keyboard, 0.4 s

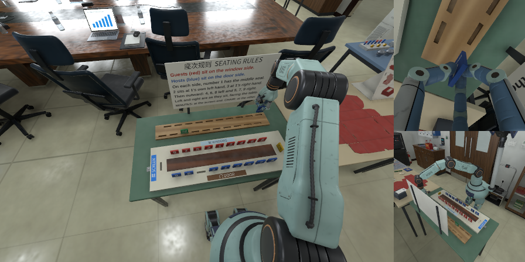R 388 637 590, 1 100 -1, -15 1 99, 3, tips 0 -12 146, 6 6 144, -6 6 144. Base. Camera 719, 0 83 55, 100 0 0

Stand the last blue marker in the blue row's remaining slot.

> a64 r4 s63 z12 index 1 -1 0 middle -1 -1 0
